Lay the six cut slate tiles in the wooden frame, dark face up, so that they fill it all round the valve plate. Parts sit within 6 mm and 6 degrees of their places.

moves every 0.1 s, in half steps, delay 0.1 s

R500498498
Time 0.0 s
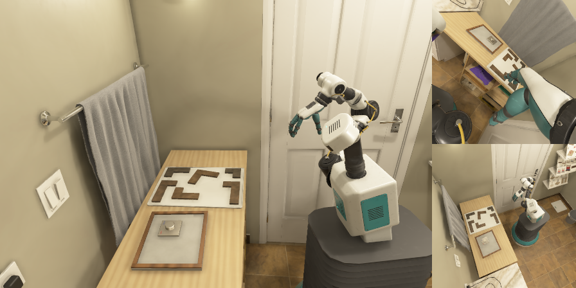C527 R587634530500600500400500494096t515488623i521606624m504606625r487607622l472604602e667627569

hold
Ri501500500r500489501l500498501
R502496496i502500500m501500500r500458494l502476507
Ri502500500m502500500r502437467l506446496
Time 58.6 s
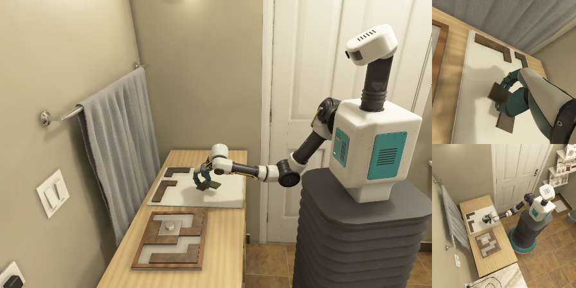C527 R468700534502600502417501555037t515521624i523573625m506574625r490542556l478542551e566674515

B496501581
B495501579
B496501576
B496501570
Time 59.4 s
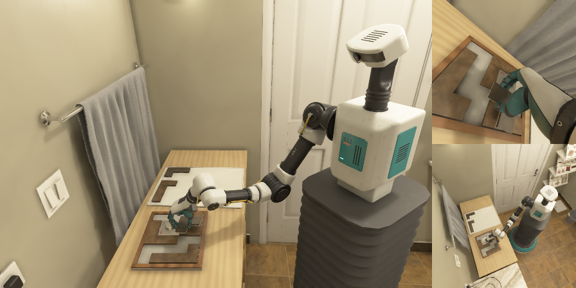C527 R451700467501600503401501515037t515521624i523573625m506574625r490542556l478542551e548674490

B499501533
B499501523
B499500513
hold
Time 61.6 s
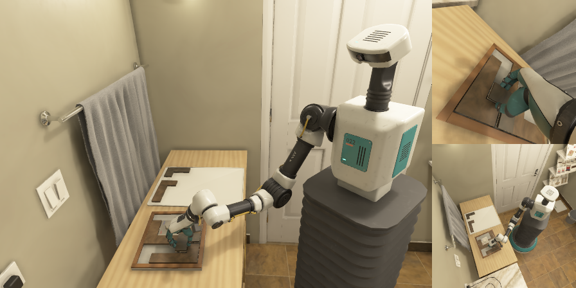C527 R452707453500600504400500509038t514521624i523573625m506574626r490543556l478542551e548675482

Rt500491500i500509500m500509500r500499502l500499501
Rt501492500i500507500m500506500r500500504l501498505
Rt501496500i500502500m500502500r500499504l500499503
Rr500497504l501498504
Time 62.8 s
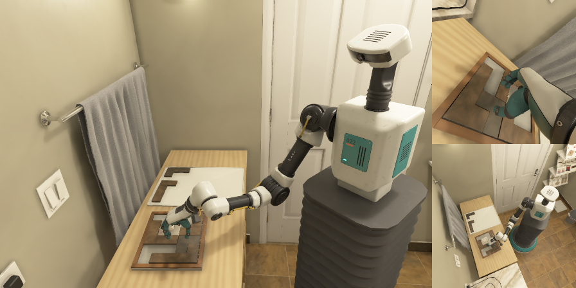C527 R447697456490599503401490505054t515512624i523581626m506581626r490539565l479539559e546674488

R433496561497480554500
R435504559498480552500
R442506553500482548500
R458504538500488536500
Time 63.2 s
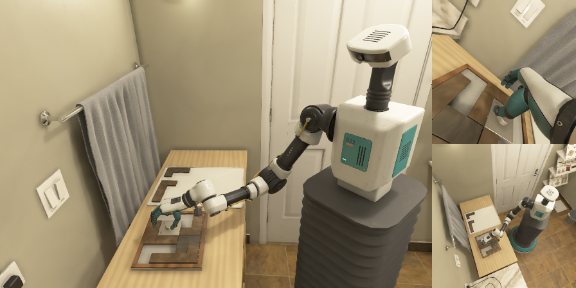C527 R432696469456590498411456492054t515512624i523581626m506581626r490540566l479539559e547673506

R475506521499492522500
R490502508500496510500
R500498502500498504500
hold
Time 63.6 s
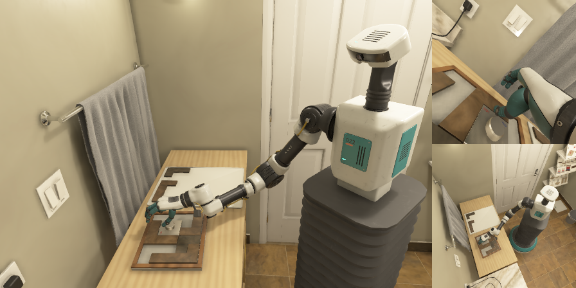C527 R425697474441581495420441486054t515512624i523581626m506581626r490540566l479539559e546671511

hold
hold
B501494493
B501483481
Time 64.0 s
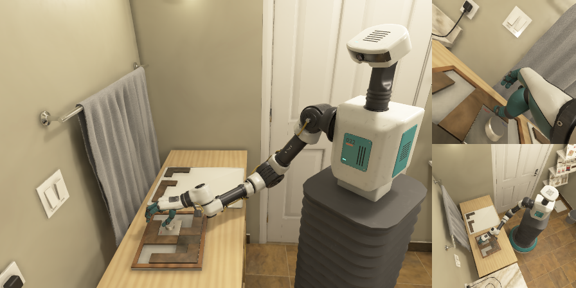C527 R425697474441580494421441486054t515512624i523581626m506581626r490540566l479539559e546671511

B502472469
R496502508 B502463459
B502457453
B502454450
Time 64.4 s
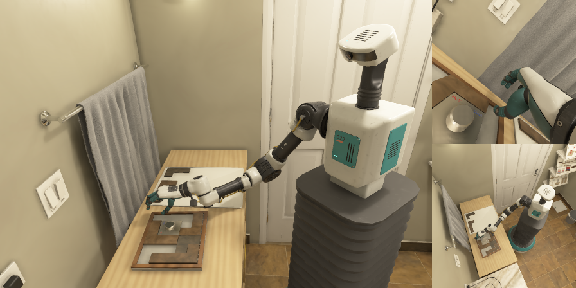C527 R420697498440580500420441493054t515512624i523581626m506581626r490540566l479539559e544671525

B502455450
B502461456
B502468464
B501479476
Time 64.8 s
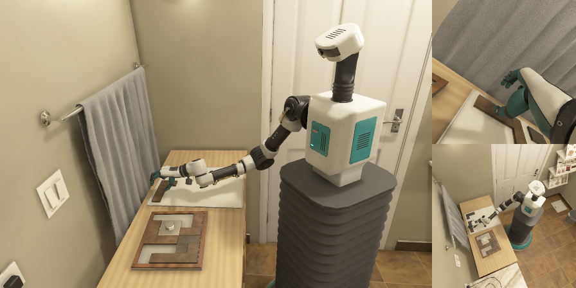C527 R416697537441580507420441504054t515512624i523581626m506581626r490540566l479539559e544671550

B500491489
hold
hold
hold
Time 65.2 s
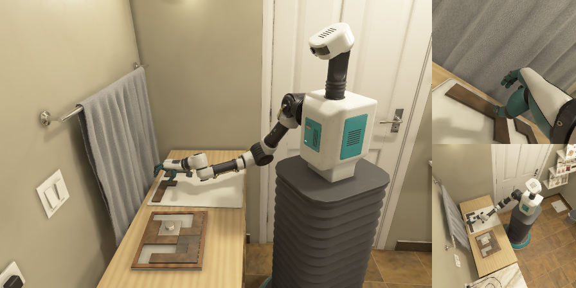C527 R417697555441580510420441508054t515512624i523581626m506581626r490540566l479539559e545671556

hold
hold
hold
hold
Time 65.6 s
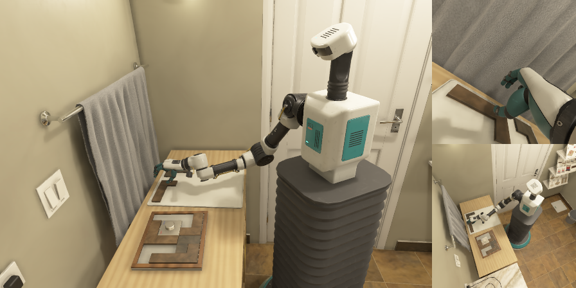C527 R417697554441580510420441508054t515512624i523581626m506581626r490540566l479539559e544671557

hold
hold
hold
R498500502497500488500
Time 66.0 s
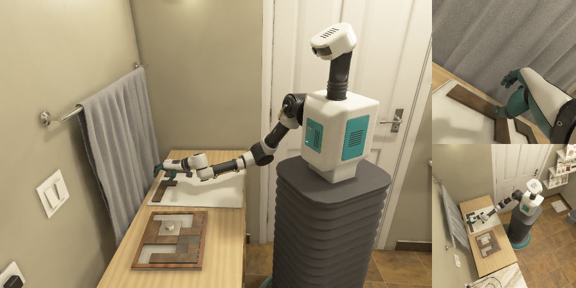C527 R417697554441580511420441508054t515512624i523581626m506581626r490540566l479539559e544671557

R494504502495500474500
R490508496494500462500
R488516497494500454500
R488520495492500448500
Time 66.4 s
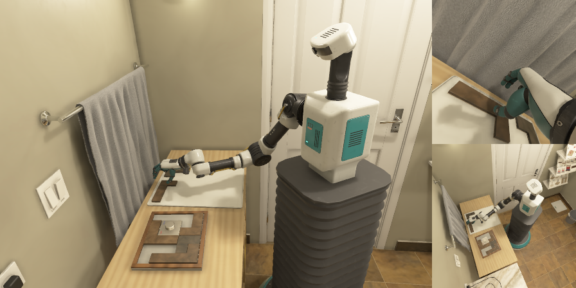C527 R416699554455589508412454510054t515512624i523581626m506581626r490540566l479539559e540670555

R488522497492500448500
R490524496492500454500
R492528498494500460500
R498522498495500474500
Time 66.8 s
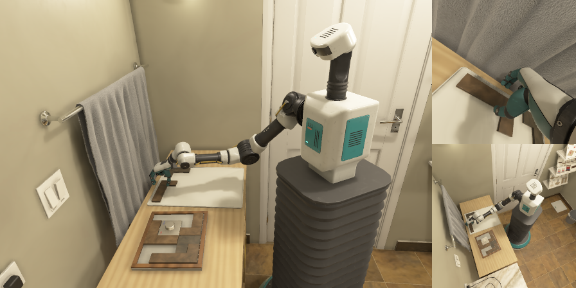C527 R415705554489599502401489512054t515512624i523581626m506581626r490540566l479539559e525663548

R502514498
R504510500
R504506500
R508502500
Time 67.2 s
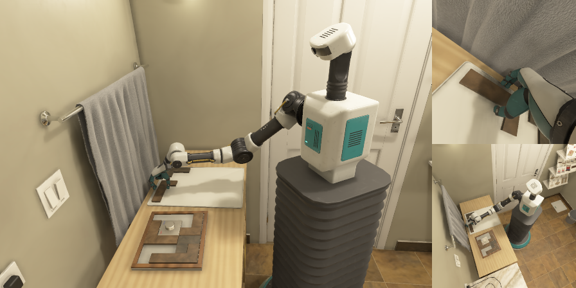C527 R414710553500600499401500512054t515512624i523581626m506581626r490540566l479539559e519659545

R514500497
R514496497
R510494498
R508500500m500500499
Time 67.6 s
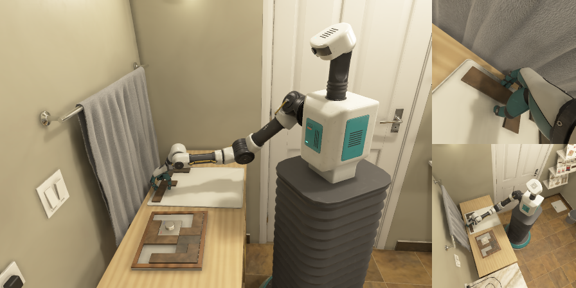C527 R416711553500600500401500512054t515512624i523581626m506581626r490540566l479539559e521660545

R504506500i501500500
hold
Rm500499500
Ri500499500
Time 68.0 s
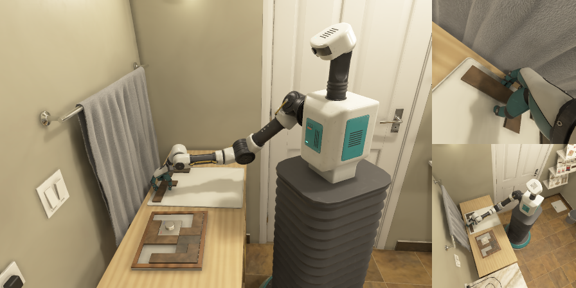C527 R417712553500600500401500512055t515512624i524582625m506582625r490540566l479539559e521661545

hold
Rt500504500i500496500m500496500
R504498498t500512500i500488500m500488500
R504500498t500512500i499500500m500501500
Rt500511500i500503500m500503500
Rt500502499i499496499m500497499
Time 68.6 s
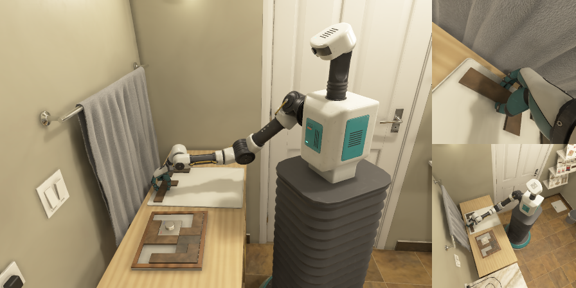C527 R416712553500600500401500512042t515521625i524577626m506578625r490540566l479539559e521661545

Rt501516496i499486498m500487498r500500498l500501498
R500500500t503529490i498479496m500481495r500500497l501500497
Rt504536486i498480495m499482494l501501497
Rt504538485i499481495m499483494r500500497l501501498
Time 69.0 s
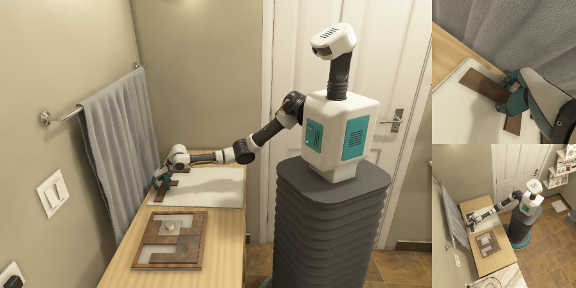C527 R417712553500600499401500512038t515522624i523574625m506575625r490540563l479539557e521660545

Rm499482495r500500497l500500498
R504488500t504537486l500500498
R504472498t503536487r500500497l500500498
R504450492502504500500t504537486i498480495l500501498
R509436482502514500500m499482494r500501497l500501498
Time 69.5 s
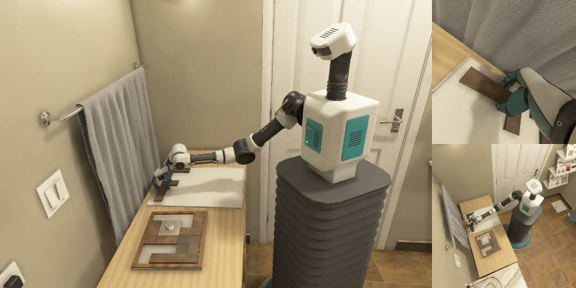C527 R417710553500600499401500512037t515522624i524574625m506575625r490540560l479540554e522661546

R518438461500528500500
R527450441500544500500
R532470424500554500500r499501499l500501499
R534484416502560500500
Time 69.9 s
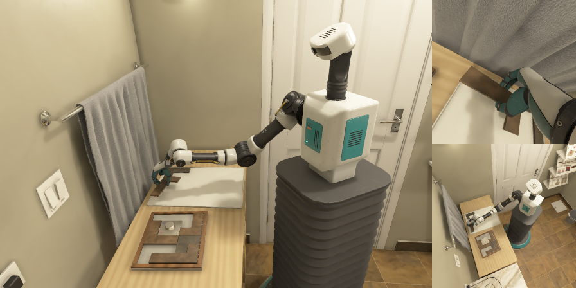C527 R420699546500600500405500531037t515522624i524574625m506575626r491541557l479541552e523663542

R536494414502564500500
R536494414502566500500r500501499
R536496416500564500500
R536494414500564500500
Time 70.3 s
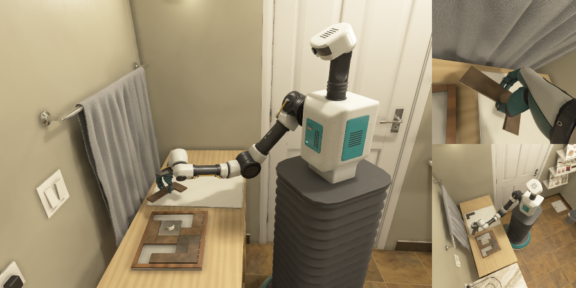C527 R427698529500600500428500569037t515522624i524574625m506575626r490542557l478542551e524666522

R538496414500564498500
R538494414500564498500
R536500418502562498500
R534508420502558500500
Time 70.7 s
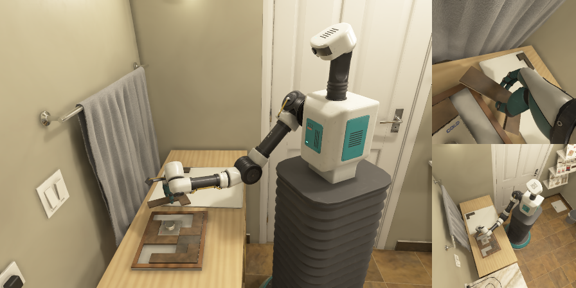C527 R433698513500600500462500592037t515522624i524574625m506575626r490542556l478542551e521660504

R529516435500548500500
R522522453500536500500
R513522473500520500500
R508516490498508500500
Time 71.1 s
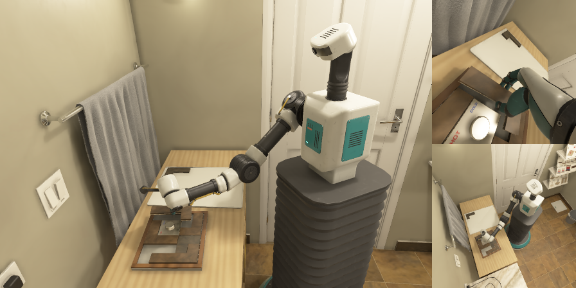C527 R440702498500600501502499600037t515522624i524574625m506575626r490542556l478542551e517650493

R504508498
hold
Ri497480495m500481493
hold
